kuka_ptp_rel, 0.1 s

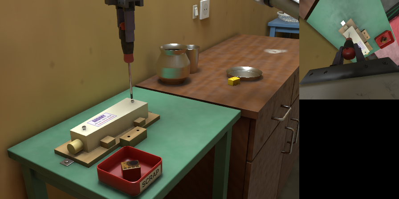R joints 29 108 -75 85 -73 106 -2, 751 152 1018, 0 0 -100, -89 46 0, 31. Torso joints 535. Base. Camera 243 770 1179, 54 -75 -39, -82 -57 -3

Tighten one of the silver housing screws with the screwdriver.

PTP_REL {A1 0.50, A2 1.06, A3 -0.82, A4 0.10, A5 1.47, A6 -1.02, A7 -12.59}
GRIP(21.4)
SET_torso({t1 -1.5})
